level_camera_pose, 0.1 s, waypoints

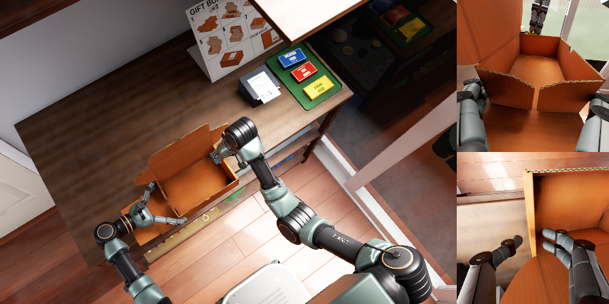R -10 1130 402, -21 98 6, -82 -15 -55, 32, tips 0 -25 145, 12 24 146, -12 24 146. L -192 1191 268, 76 29 58, 61 -2 -80, 126, tips 0 90 135, 12 -79 143, -12 -79 144. Base. Camera 2089, 1 94 34, 100 -1 0
R498782350479598506418485445032t500500500i500500500m500500500 L452798317576529558561498420126t500500500i500500500m500500500 B500500500

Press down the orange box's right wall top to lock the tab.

R498783351478597505418484446033m500499500 L452798317577529557560498420126t500486507i500507503m500519506
